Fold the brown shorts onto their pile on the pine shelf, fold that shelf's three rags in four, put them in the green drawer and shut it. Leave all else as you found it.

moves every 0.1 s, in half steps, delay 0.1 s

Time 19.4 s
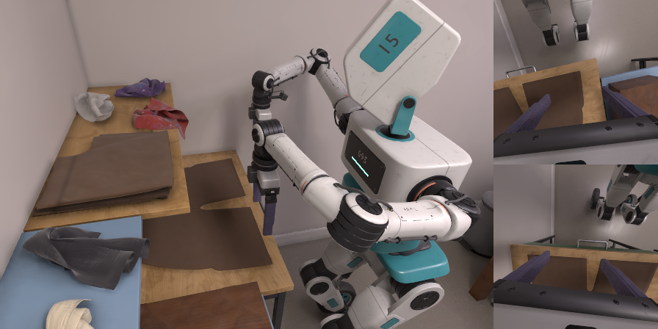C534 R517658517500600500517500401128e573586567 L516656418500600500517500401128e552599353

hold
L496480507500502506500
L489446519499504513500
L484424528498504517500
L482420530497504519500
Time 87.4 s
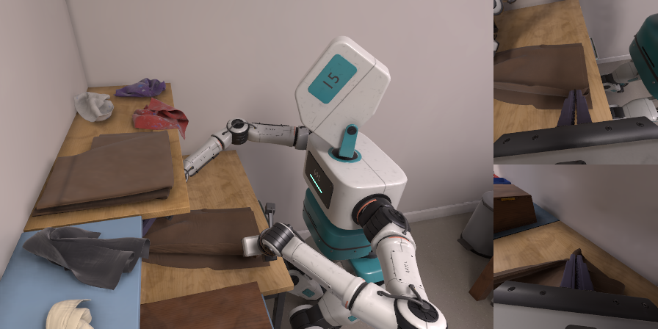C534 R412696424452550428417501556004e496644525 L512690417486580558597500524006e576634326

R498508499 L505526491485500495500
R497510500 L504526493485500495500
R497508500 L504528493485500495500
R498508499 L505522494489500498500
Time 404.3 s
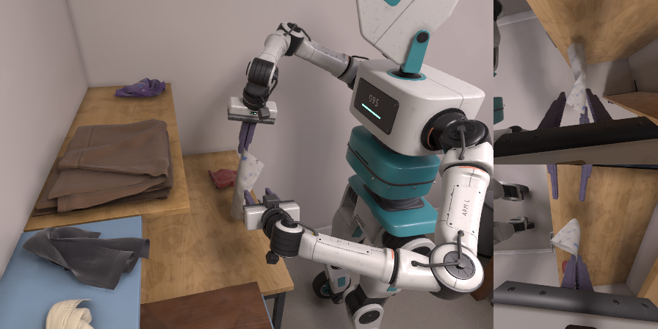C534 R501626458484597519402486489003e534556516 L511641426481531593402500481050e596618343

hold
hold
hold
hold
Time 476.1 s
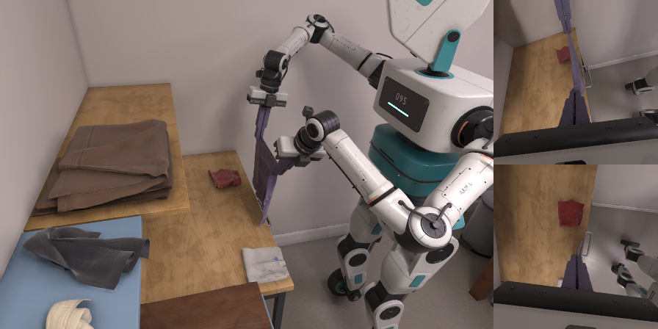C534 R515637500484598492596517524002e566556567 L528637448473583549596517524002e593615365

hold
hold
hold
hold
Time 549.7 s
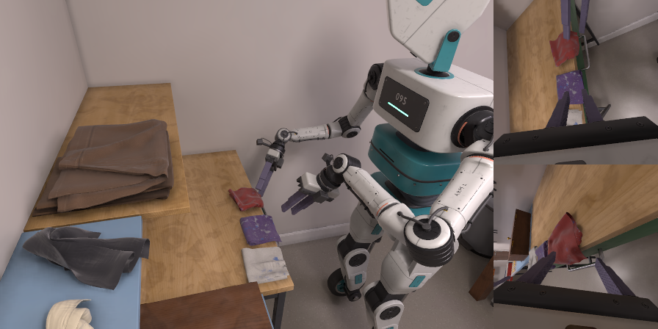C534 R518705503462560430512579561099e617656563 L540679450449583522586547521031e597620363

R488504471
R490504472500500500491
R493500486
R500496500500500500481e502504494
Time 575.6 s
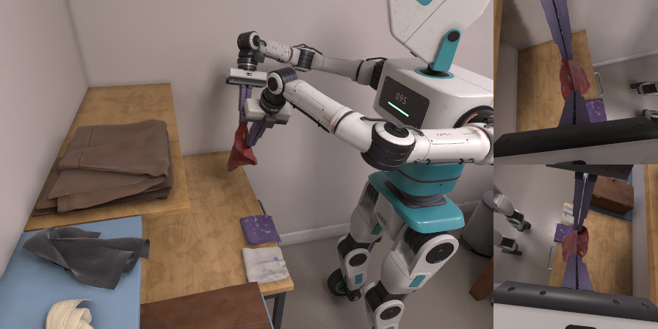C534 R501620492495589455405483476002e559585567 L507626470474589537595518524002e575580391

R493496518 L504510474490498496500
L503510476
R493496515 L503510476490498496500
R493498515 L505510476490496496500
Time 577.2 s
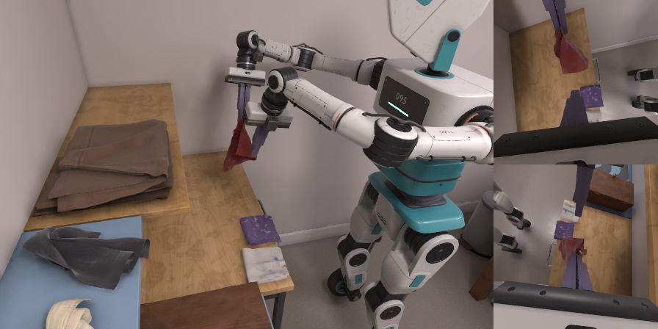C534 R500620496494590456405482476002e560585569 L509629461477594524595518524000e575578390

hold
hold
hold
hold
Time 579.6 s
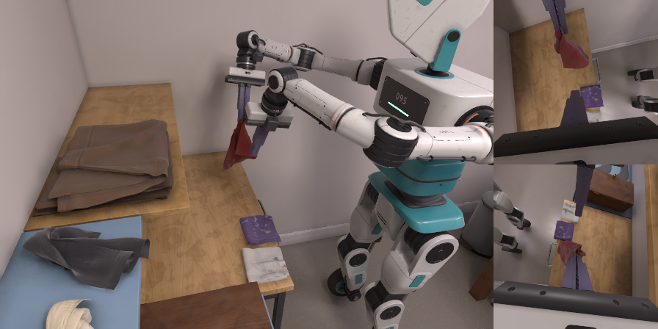C534 R500620496495590456405482475002e560585569 L509629461476594525595518524000e575578390

R501496490505478507500 L502500501520502501500
R501496490505478507500 L500498503519502503509
R500496494505478507500 L500498506519504503500
R498494493506478508500 L500496506519504503500
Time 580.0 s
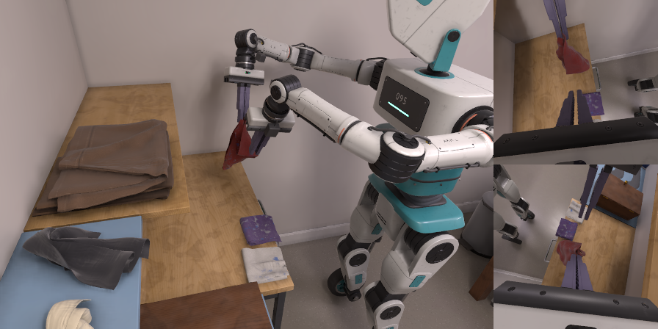C534 R500619494497591459412478457002e558584565 L509628462475588540596516525008e578583382

R499494492506480508500 L502498504520502501500
R501496493505480507500 L502498504520502501505
R501498493505478507500 L502498504519502503500
R498496493505478507500 L500498506519502503500
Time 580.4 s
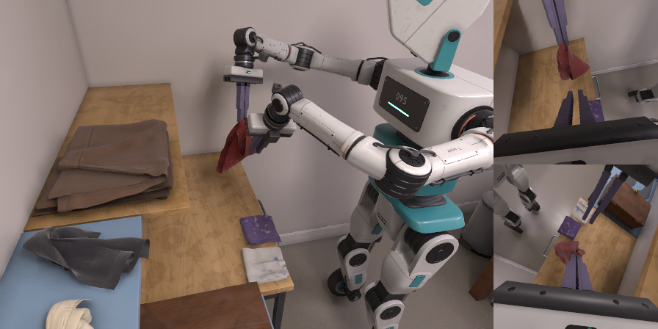C534 R500619492498593463422476443002e556582561 L510628463474581553596514525013e580589376

R499496492505478507500 L502498504520502501500
R499496492503478508500 L502498501520502501505
R498496493505480510500 L502496504519502503500
R498494493506480508500 L502496504519504503500
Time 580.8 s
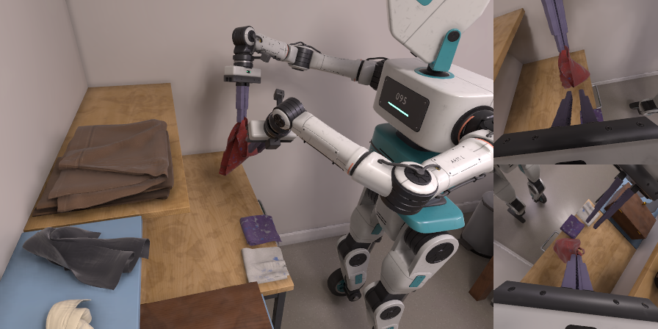C534 R499618491498594466434473430002e555581558 L510627464474572565596512526018e583595372

R501496493505478507500 L502498504519504503500
R501496493505478507500 L500498503521502503505
R499496492505480507500 L502496504521502503500
R498496493505480507500 L502496504519502503500
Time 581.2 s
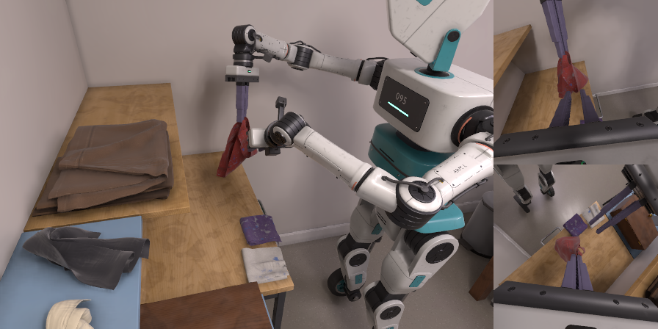C534 R499617489499595469447473419002e554580555 L510627465474560576596510525023e586602369

R498496493505478507500 L500496503519502503500
R498494493505478507500 L500496503519502503505
R499496492506478508500 L502498501519502503500
R499496492506478508500 L503496503519502503500
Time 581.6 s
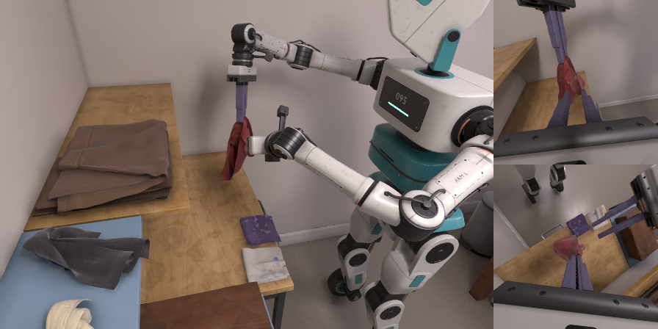C534 R499616488499596472461474412002e553578553 L510626465474550583596509525028e588607368

R498496493505480507500 L503496503520502501500
R498496496505482507500 L502496501517504502500
R500498497502488504500 L500498500511502502500
R500498497 L500498500504500501503
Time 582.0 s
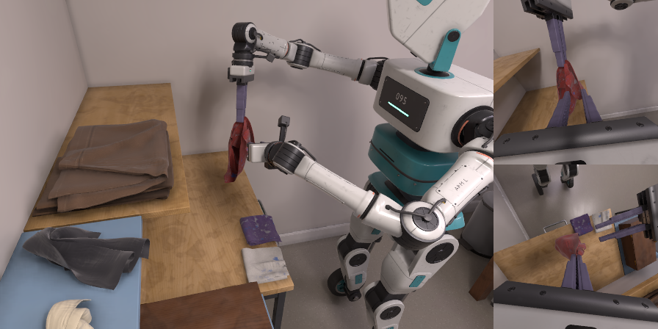C534 R499615486497597476476476406002e552577550 L511625466475537589597507524028e591615368

L500500500
hold
hold
hold
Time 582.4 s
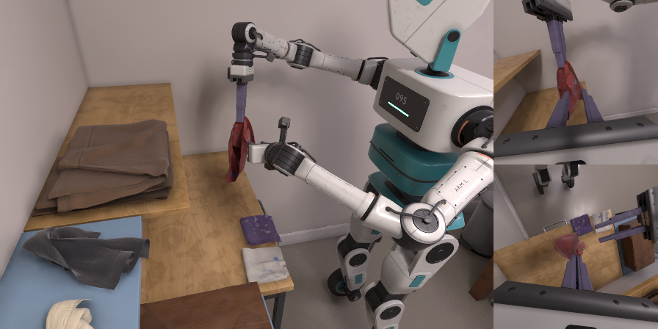C534 R499615486498597475476475406002e552577550 L511625466475537589597507524031e591615368

hold
hold
L502500501
hold
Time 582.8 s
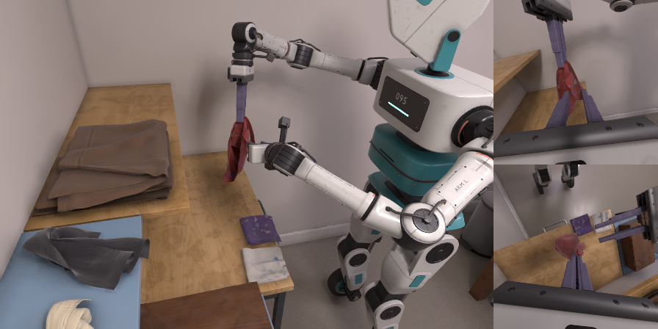C534 R499615486498597475476475406002e552577550 L511625466475537589597507524031e591615368

hold
hold
hold
hold
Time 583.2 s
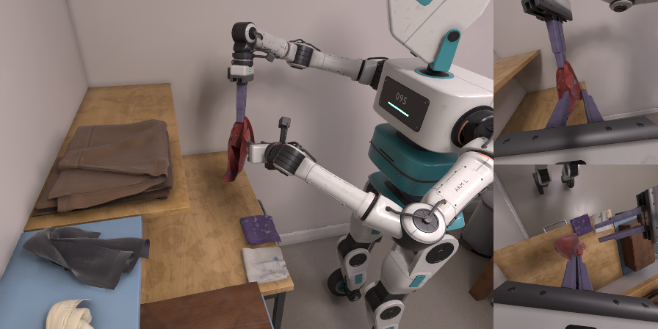C534 R499615486498597475476475406002e552577550 L511625466475537589597507524031e591615368

hold
hold
hold
hold
L489490506498500499500
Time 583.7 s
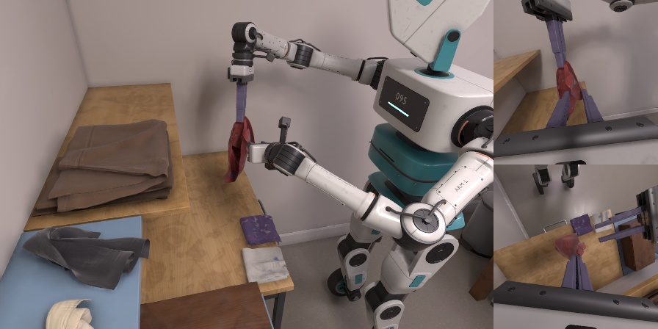C534 R499615486498597475476475406002e552577550 L511625466475537589597507524031e591615368

L477480512498500496500
L471478518498500496500
L474482517498500496500
L480488520497500497500
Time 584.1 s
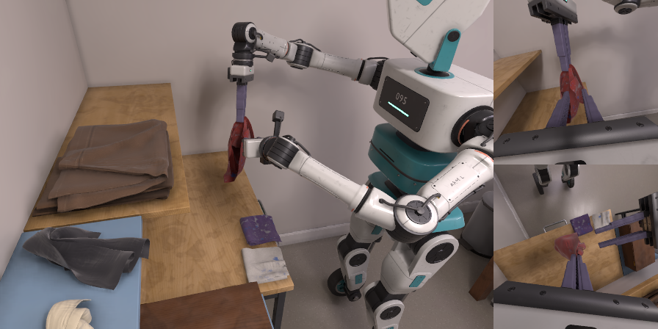C534 R499615486498597475476475406002e552577550 L506621469476539589597505524031e586611373

L484494521497500497500
L487498524
L489504525
L489508528
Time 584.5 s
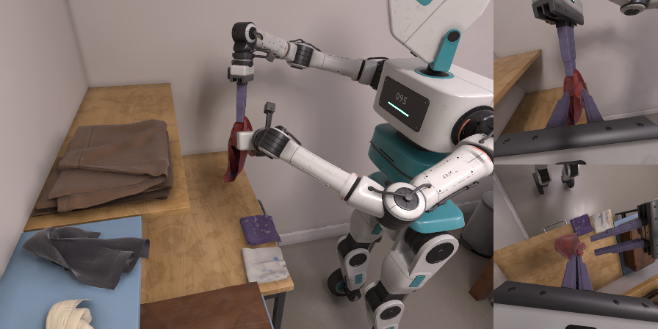C534 R499615486498597475476475406002e552577550 L503620473477541588597503524031e582609378

L491512529
L494518532
L495520530
L497514519
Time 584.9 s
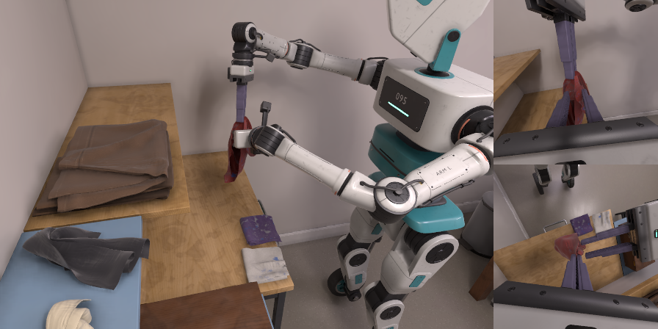C534 R499615486498597475476475406002e552577550 L502623479477541588597503524031e581609382

hold
hold
hold
hold
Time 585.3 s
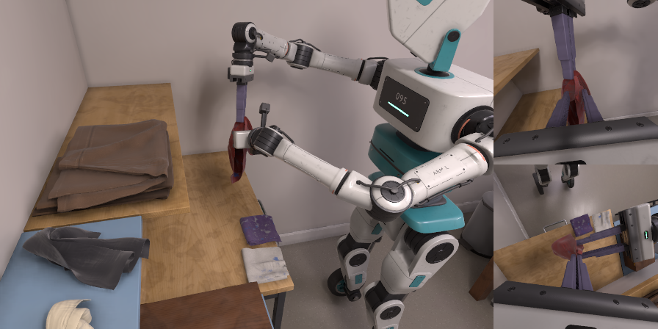C534 R499615486498597475476475406002e552577550 L501625482477541588597503524031e580610384

hold
hold
hold
hold
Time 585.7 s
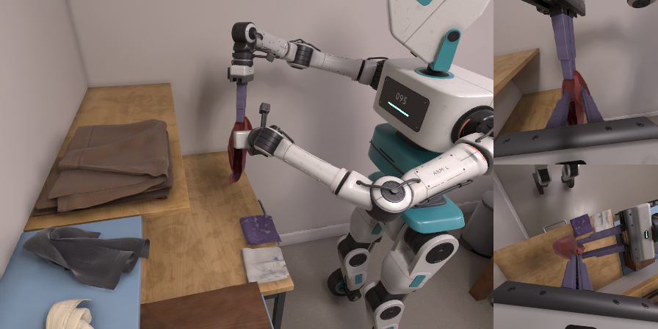C534 R499615486498597475476475406002e552577550 L501625482477541588597503524031e580610384

hold
hold
hold
hold
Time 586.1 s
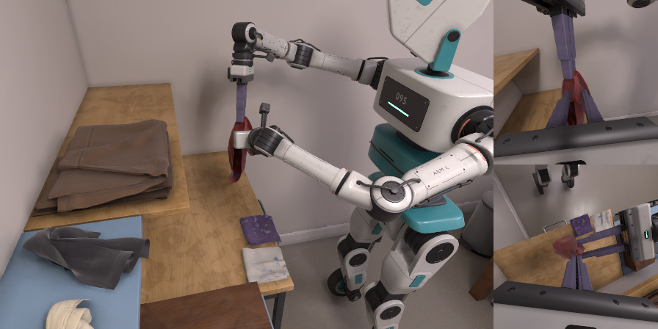C534 R499615486498597475476475406002e552577550 L501625481477541588597503524031e580610384

hold
L500500500500500500493
hold
hold
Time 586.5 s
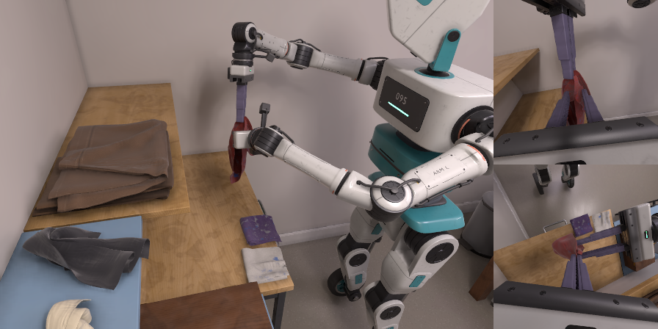C534 R499615486498597475476475406002e552577550 L501625481477541588597503524031e580610384

hold
L499500502500500500492
hold
L500500500
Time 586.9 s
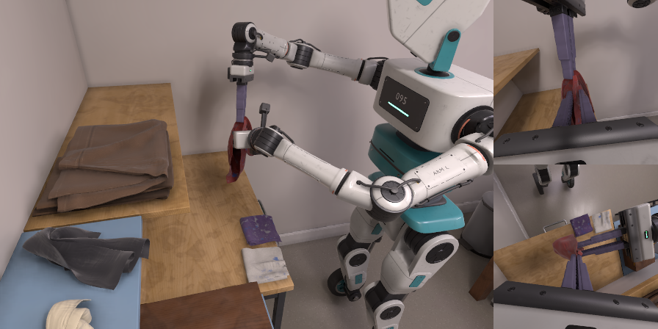C534 R499615486498597475476475406002e552577550 L501625482477541588597503524016e580610384

L501500498500500500493
hold
L500500500
L499500502500500500495
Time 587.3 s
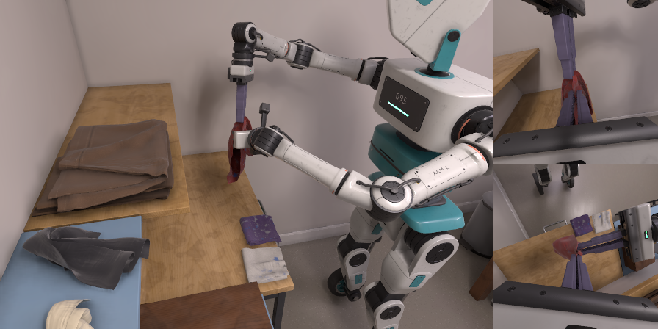C534 R499615486498597475476475406002e552577550 L501625481477541588597503524008e580610384

hold
L500500500
hold
hold
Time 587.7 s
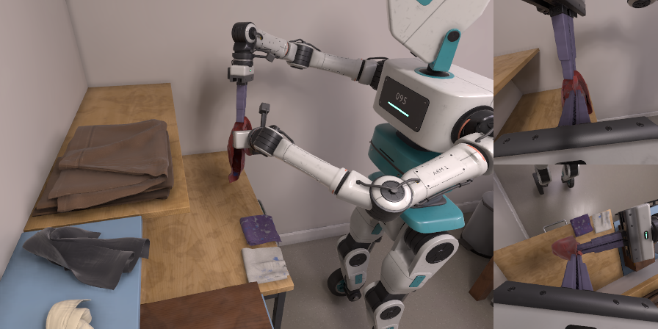C534 R499615486498597475476475406002e552577550 L501625482477541588597503524003e580610384

hold
R500500500500498500508
R502496501
R502492501
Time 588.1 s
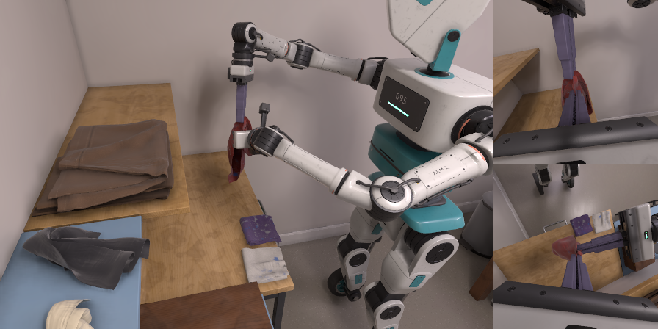C534 R499615486498597475477475406002e552577550 L501625482477541588597503524003e580610384

R500490503500500500508
R499490502
hold
hold
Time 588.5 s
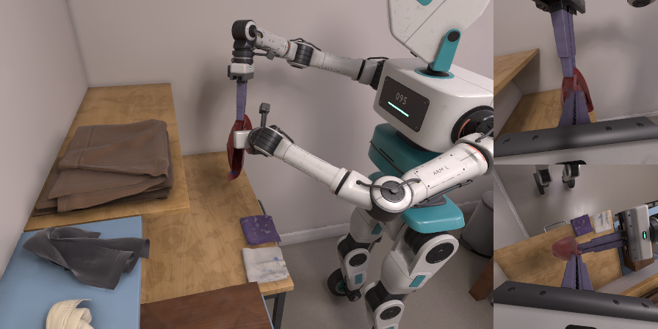C534 R499613487498597475477475406002e552576549 L501624482477540588597503524003e580610384

hold
L501508496
L504514490
L503520487
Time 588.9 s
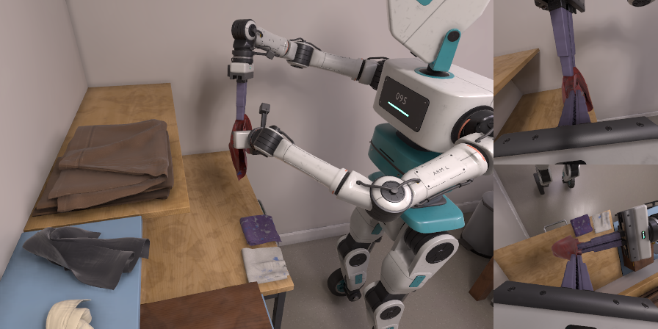C534 R499613487498597475477475406002e552576549 L501626481477541588597503524003e581611383

L502520486
L503524484
L504526483
L504526483
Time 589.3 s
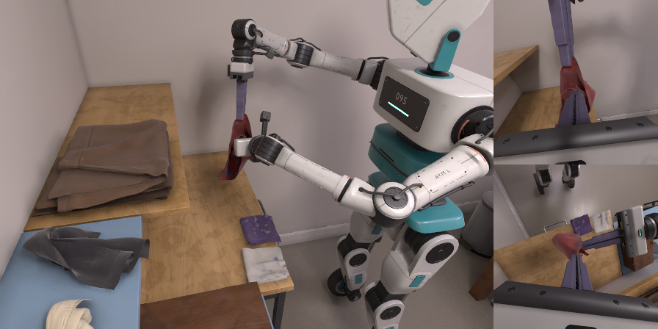C534 R499613487498597475477475406002e552576549 L502631478477541588597503524003e583614381

L504524483
L504524483
L504522483
L503520487
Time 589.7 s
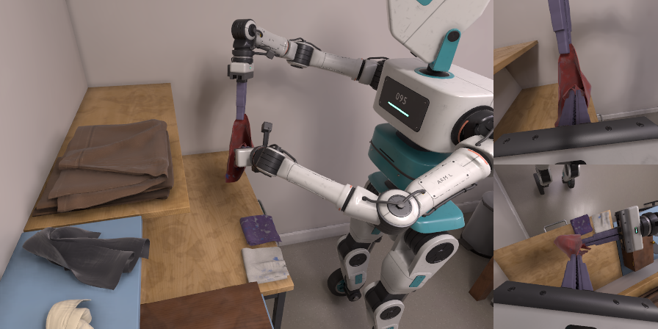C534 R499613487498597475477475406002e552576549 L503636474477541588597504524003e585617379

L504516490
L502510494
hold
hold
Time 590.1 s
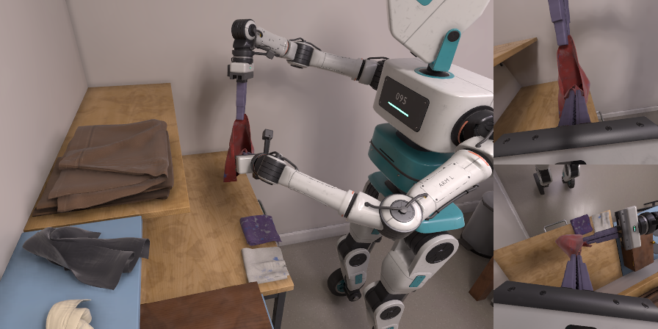C534 R499613487498597475477475406002e552576549 L504639472477541588597503524003e586618378

hold
hold
hold
hold
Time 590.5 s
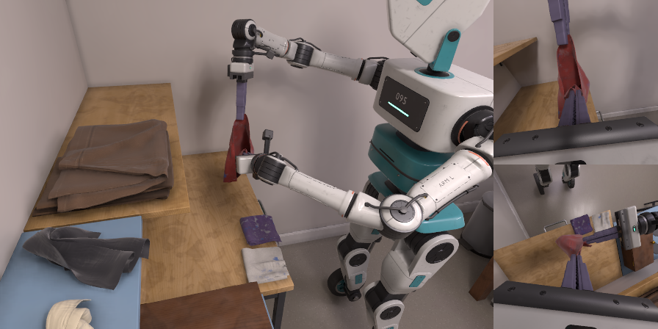C534 R499613487498597475477475406002e552576549 L504639472477541588597503524003e586618378

hold
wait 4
L501510496
L501522493
L501526490
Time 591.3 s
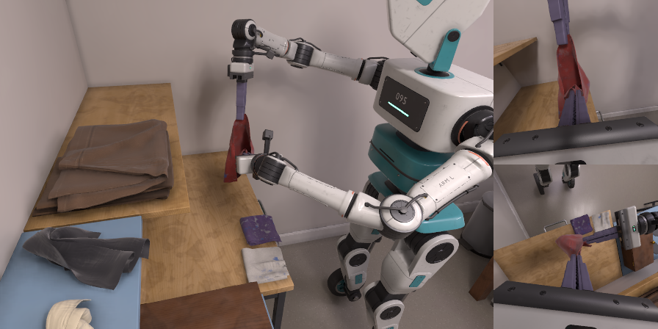C534 R499613487498597475477475406002e552576549 L504641471477541588597504524003e587619378

L502524491500500500510
L504516490500500500506
L502508489500500500513
L502502489
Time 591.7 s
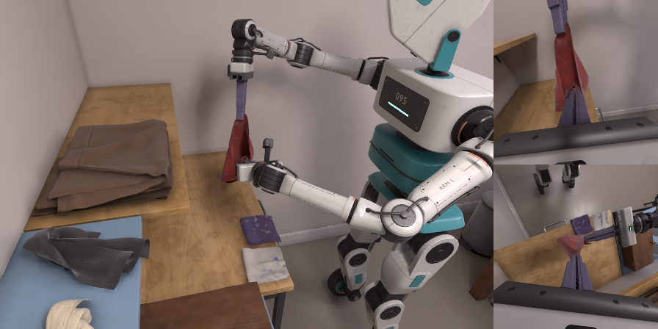C534 R499613487498597475477475406002e552576549 L504645470477540588597503524003e588621378

L502502491500500500512
L502502491
L503500487500500500504
L509488471
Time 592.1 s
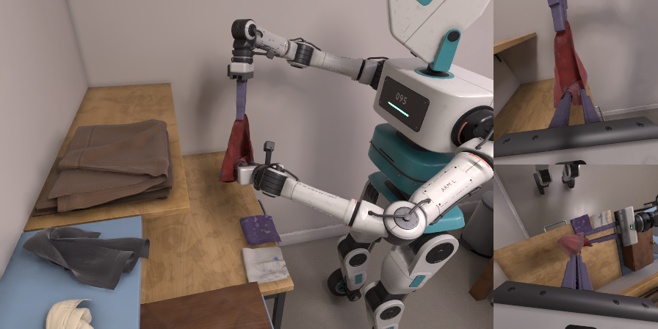C534 R499613487498597475477475406002e552576549 L505645467477541588597504524028e589621376

L515474458
L516464469
L513458488502500501500
L511454502503500503500
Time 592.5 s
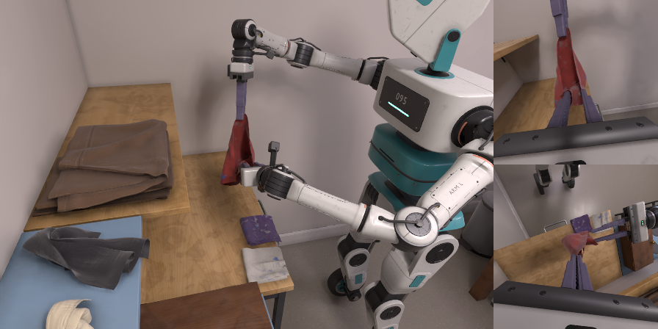C534 R499613486498597475477475406002e552576549 L508639460476540588597504524028e592619369

L510450506502500504503
L512444513502502504500
L510444516502502504500
L505464512503500503500
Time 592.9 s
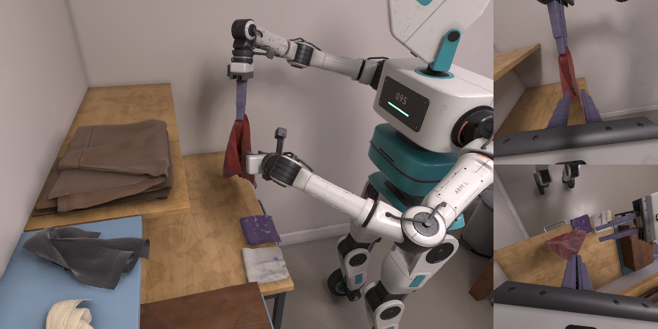C534 R499613487498597475477475406002e552576549 L510628462476538589597506524028e592615367

hold
hold
hold
hold
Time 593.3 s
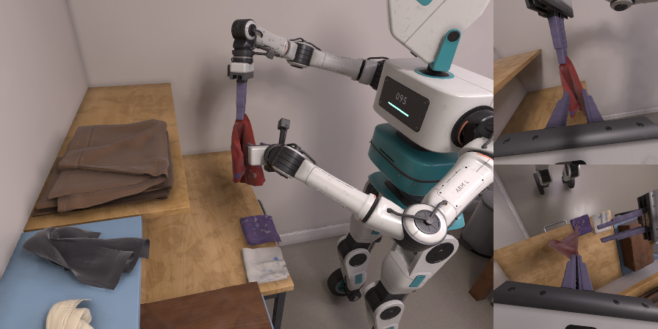C534 R499613487498597475477475406002e552576549 L510625463475537589597507524031e592615367

hold
hold
hold
hold
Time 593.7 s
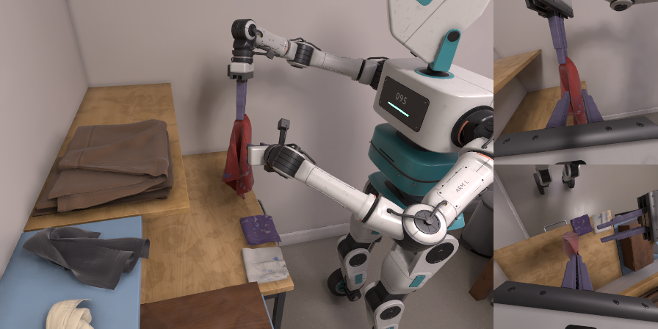C534 R499613487498597475477475406002e552576549 L510625463475537589597507524031e592615367

hold
hold
hold
hold
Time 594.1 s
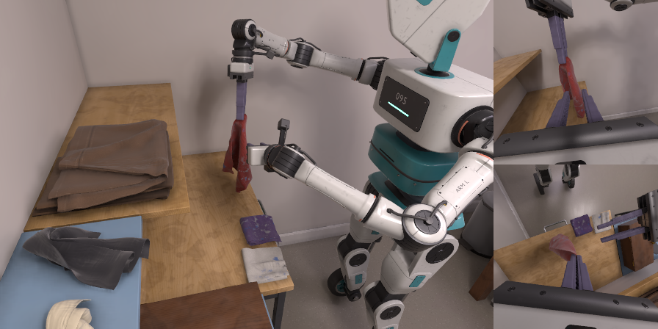C534 R499613487498597475477475406002e552576549 L510625463475537589597507524031e592615367

hold
hold
hold
hold
